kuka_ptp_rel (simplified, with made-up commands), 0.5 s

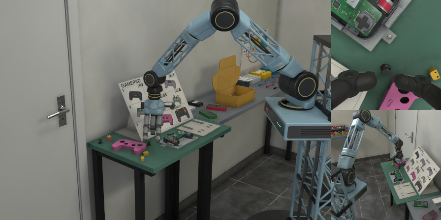R joints -17 45 -33 104 36 41 -120, 723 -78 873, 2 0 -100, 9 100 0, 24, tips 0 -25 158, 30 125 157, 0 22 160, -30 122 159. Torso joints 504. Camera 719 1862 1683, -3 -94 -34, -100 3 1

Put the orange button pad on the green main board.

PTP_REL {A1 -1.11, A2 10.12, A3 -3.72, A4 -19.22, A5 2.23, A6 8.34, A7 21.31}
GRIP(24.1)
SET_ring({ring_x 0.0, ring_y 0.8, ring_z -1.0})
